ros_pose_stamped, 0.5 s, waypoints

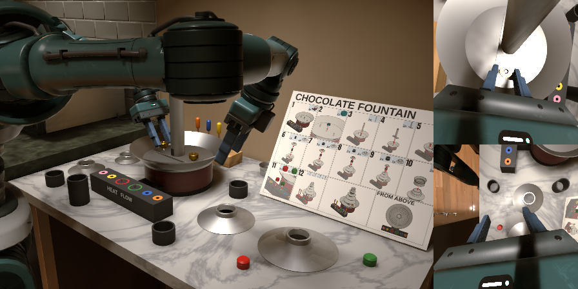R 405 -277 211, -21 36 -91, 87 49 -1, 70. L 469 127 110, 10 -53 -84, -98 -19 0, 32. Base. Camera -63 -882 487, 55 77 -32, 81 -58 1
right_pose: {position: {x: 0.4046, y: -0.2770, z: 0.2113}, orientation: {x: -0.493, y: -0.843, z: -0.106, w: 0.188}}
right_gripper: {position: 0.0696}
left_pose: {position: {x: 0.4691, y: 0.1270, z: 0.1098}, orientation: {x: 0.741, y: -0.610, z: 0.217, w: 0.180}}
left_gripper: {position: 0.0322}
base: {forward: 0.0000, left: 0.0000, turn_left: 0.000}

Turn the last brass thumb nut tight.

right_pose: {position: {x: 0.4045, y: -0.2768, z: 0.2110}, orientation: {x: -0.493, y: -0.843, z: -0.106, w: 0.187}}
left_pose: {position: {x: 0.4637, y: 0.1161, z: 0.1098}, orientation: {x: 0.741, y: -0.609, z: 0.217, w: 0.183}}
